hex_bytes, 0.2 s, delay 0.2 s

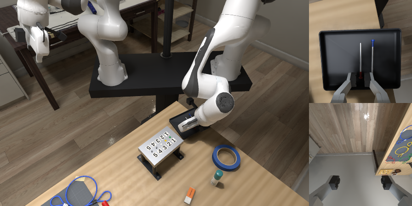R -435 416 622, -30 93 -23, 62 0 -78, 80. L 191 761 560, -19 92 36, 88 0 47, 14. Camera 799, 0 74 67, 100 0 0

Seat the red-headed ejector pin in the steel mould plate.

8008008008008008000007D98028527F78097FDD1C
